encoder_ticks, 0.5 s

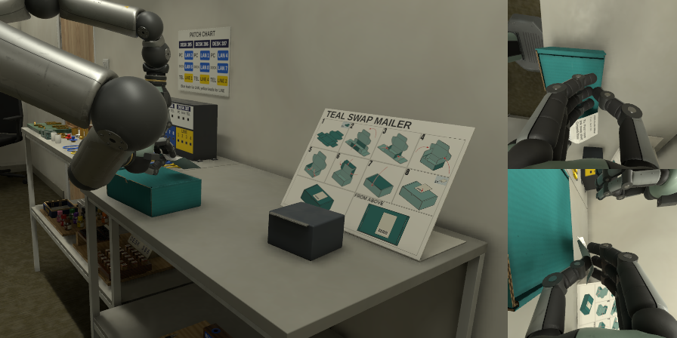R joints 65 50 -115 124 50 -39 52, 577 -80 146, 89 42 -18, 18 4 98, 0, tips 0 -9 145, 23 2 146, 0 5 147, -23 2 145. L joints 110 5 -122 63 -73 33 -31, 638 73 162, -3 1 -100, 100 4 -3, 0, tips 0 9 145, 23 -3 146, 0 -6 147, -23 -3 146. Torso joints 751. Base. Camera 19 -1036 367, 65 72 -22, 75 -66 4
2788,2621,741,3464,2617,1601,2638,0,0,-9,145,23,2,146,0,5,147,-23,2,145,3304,2100,661,2765,1216,2419,1699,0,0,9,145,23,-3,146,0,-6,147,-23,-3,146,751,0,0,2048

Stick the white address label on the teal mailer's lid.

2733,2473,766,3429,2728,1527,2514,0,0,-2,141,23,1,145,0,-4,143,-23,2,145,3303,2100,661,2766,1216,2419,1700,0,0,7,144,23,-2,146,0,-2,146,-23,-3,146,751,0,0,2048
